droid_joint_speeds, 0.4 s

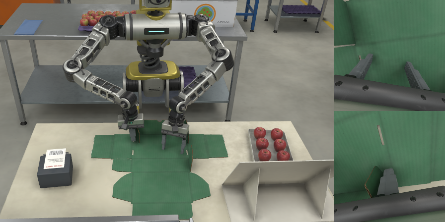R joints 65 36 -88 92 73 -76 62, 440 -133 22, -2 8 -100, -8 -99 -8, 0. L joints 83 13 -115 72 82 -53 41, 523 37 16, 20 -9 -98, -42 -91 0, 75. Torso joints 421. Base. Camera 1730 -169 1062, -81 12 -57, 12 99 3

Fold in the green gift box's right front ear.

[-0.05, -0.24, 0.01, 0.04, 0.05, -0.12, 0.25, 1.00, 0.00, 0.00, 0.00, 0.00, 0.00, 0.00, 0.00, 0.32, 0.000, 0.000, 0.000, 0.000]
